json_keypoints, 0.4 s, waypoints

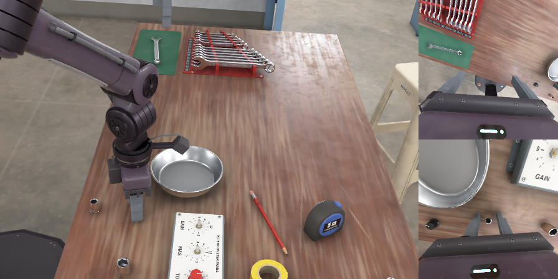R 377 -340 15, 0 0 -100, 0 -100 0, 38. L 505 87 220, 0 0 -100, 0 -100 0, 110. Camera 297 -1081 738, 23 77 -60, 97 -25 5
{"right": {"points": [376.5, -340.4, 134.7, 376.5, -311.6, 14.7, 376.6, -369.4, 14.7]}, "left": {"points": [504.9, 86.3, 340.2, 504.5, 21.6, 220.1, 504.6, 151.6, 220.4]}}

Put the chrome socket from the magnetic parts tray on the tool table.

{"right": {"points": [375.7, -340.4, 186.1, 375.8, -311.4, 66.1, 375.9, -369.2, 66.0]}, "left": {"points": [504.3, 86.6, 340.6, 504.2, 21.7, 220.5, 504.2, 151.7, 220.6]}}
